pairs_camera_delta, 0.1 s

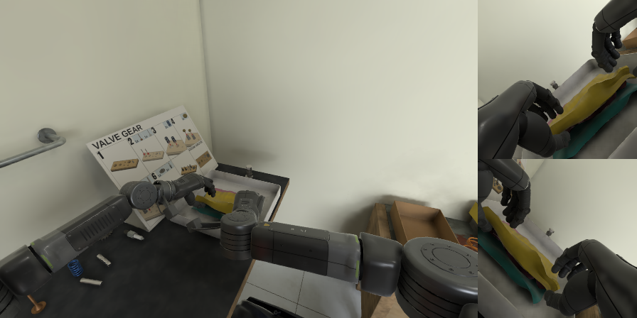R 20 161 641, 13 53 84, 10 -85 52, 28, tips 15 25 124, 21 68 125, 4 69 125, -13 70 121, -28 71 109. L -103 128 704, 37 58 73, -60 75 -29, 28, tips 15 -25 124, 21 -68 125, 4 -69 125, -13 -69 122, -28 -71 109. Base. Head 9 20. Camera 503, -2 -88 -48

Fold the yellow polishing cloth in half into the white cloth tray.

R: position x=-5 y=+3 z=-11 grip=+1 thumb thumb_x=+0 thumb_y=-1 thumb_z=+0 index index_x=+0 index_y=+1 index_z=+0 middle middle_x=+0 middle_y=+1 middle_z=+0 ring ring_x=+0 ring_y=+0 ring_z=+0 little little_x=+0 little_y=-1 little_z=+0 | L: position x=-5 y=+3 z=-12 rotation rx=+0.0 ry=-0.1 rz=+0.2 grip=+1 thumb thumb_x=+0 thumb_y=+0 thumb_z=+0 index index_x=+0 index_y=-1 index_z=+0 middle middle_x=+0 middle_y=-1 middle_z=+0 ring ring_x=+0 ring_y=-1 ring_z=+0 little little_x=+0 little_y=+0 little_z=+0 | base forward=+0 left=+0 turn_left=+0.0
